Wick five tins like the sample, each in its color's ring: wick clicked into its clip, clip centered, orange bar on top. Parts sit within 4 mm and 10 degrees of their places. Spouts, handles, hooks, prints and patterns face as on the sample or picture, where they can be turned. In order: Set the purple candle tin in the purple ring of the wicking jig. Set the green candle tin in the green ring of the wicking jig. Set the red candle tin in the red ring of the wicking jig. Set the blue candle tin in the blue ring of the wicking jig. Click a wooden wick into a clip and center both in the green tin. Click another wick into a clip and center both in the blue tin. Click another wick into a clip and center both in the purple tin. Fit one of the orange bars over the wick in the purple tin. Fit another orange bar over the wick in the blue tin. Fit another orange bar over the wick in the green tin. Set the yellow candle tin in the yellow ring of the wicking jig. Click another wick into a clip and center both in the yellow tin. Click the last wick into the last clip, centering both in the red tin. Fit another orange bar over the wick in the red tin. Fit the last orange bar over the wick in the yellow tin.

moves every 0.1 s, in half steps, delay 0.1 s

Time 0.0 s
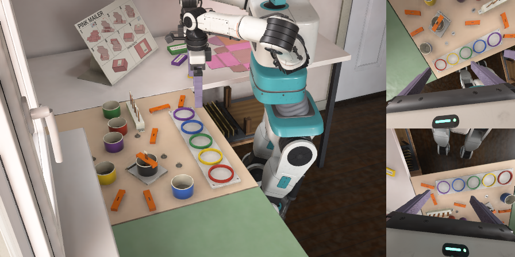C535 R491704644500600500504500400128e494653718 L497697579500600500496500600128e552622527

hold
B499500505
B495500517
B491500532
L504500498 B487499547
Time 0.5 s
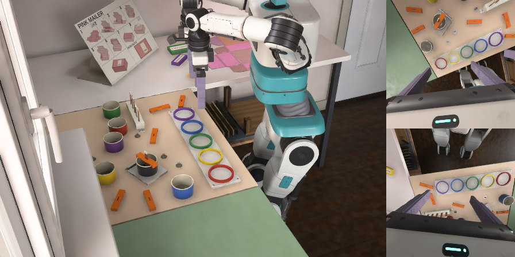C535 R492705642500600500507500400128e493653716 L501697576500600500492500600128e555621527

R503498497 B484499558
L501500498 B482499566
R501500498 B481499568
B482499567
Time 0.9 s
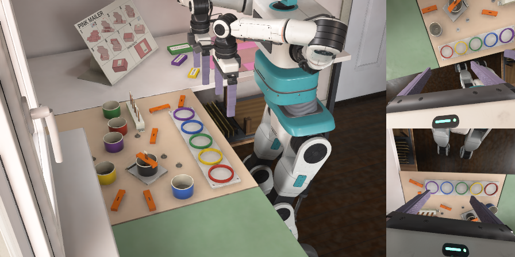C535 R502704625500600500525500403128e490652700 L522697563500600500474500597128e582622524

B483499561
B486499552
B490499539
B494500523
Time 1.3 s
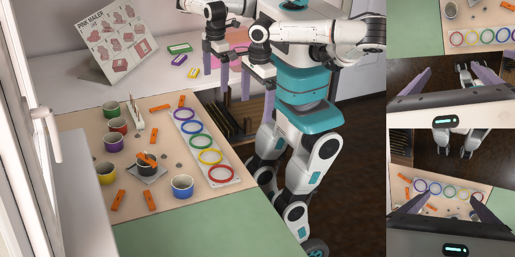C535 R514704612500600500542500409128e489652683 L545697554499600500458499591128e613622527

R496500502 B498500510
L496500502 B500500510
R499500502 B500500521
L501500498 B500500536
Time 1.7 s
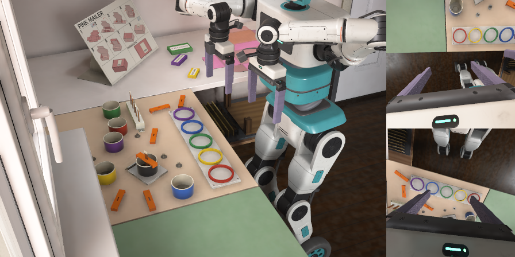C535 R516704609500600500546500411128e488652678 L550697553500600500454500589128e620622529

R504500498 B500500550
R503500497 B500500560
L503500500 B500500567
B500500571
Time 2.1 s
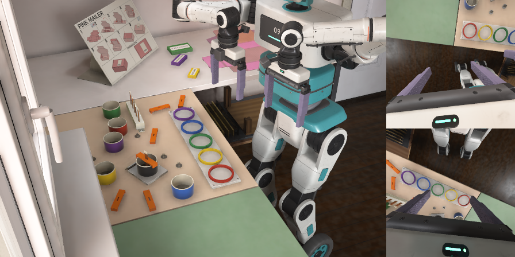C535 R525704596500600500560500420128e486653662 L567697546500600500440500580128e637622533

B500500573
B500500571
B500500566
B500500558
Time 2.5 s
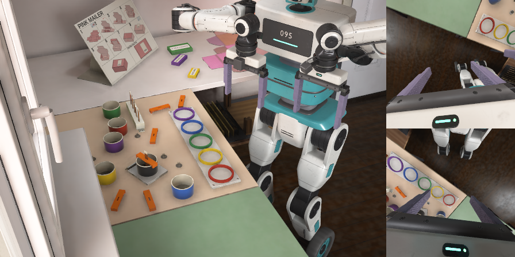C535 R538704581500600500576500435128e486652636 L591697541499600500424500565128e663622544

B500500548
L497500500 B500500535
B500500522
R497500500
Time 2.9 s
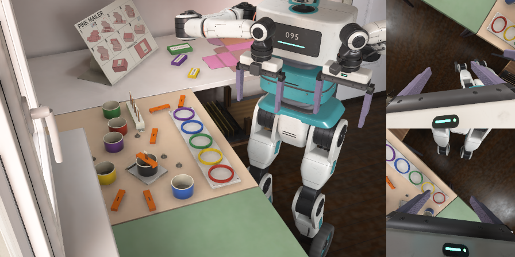C535 R548704573500600500584500445128e490652619 L605697541499600500416500555128e678622554

L497500500
hold
hold
hold
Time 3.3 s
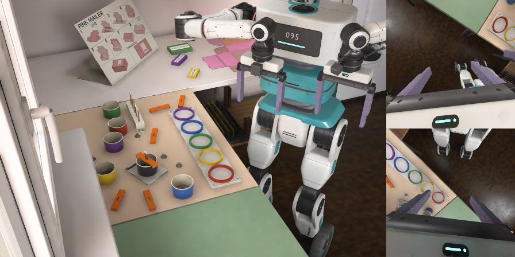C535 R548704573500600500584500446128e490652618 L605697541500600500416500554128e679621555

R478498505500504500471e484488518
R451498511500506500500e471478538
R425512518500510500500e455494553
R409526520500512500500
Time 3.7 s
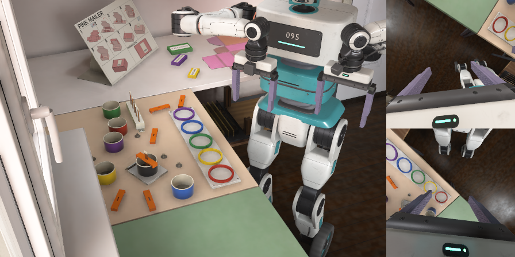C535 R541704575500600500582500443107e487650622 L606697541500600500416500554128e679622555

R400536523500514500500
R396538524500514500500
R396540524502514501500
R397538523502514501500
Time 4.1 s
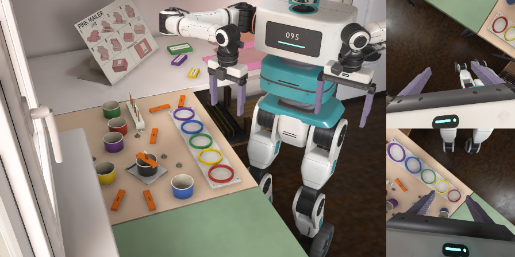C535 R519712580501600500576499435099e475655637 L605697541500600500416500554128e679622555

R397538523500516500500
R397538523500516500500
R397538523500514503500e482512561
R397538523500514503500
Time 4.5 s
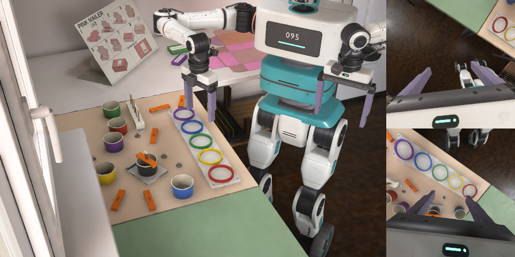C535 R497721585501600500568499426099e468662652 L605697541500600500416500554128e679622555

R397536523499514502500
R397540523500514500500
R397540523502514501500
R397538523500514503500
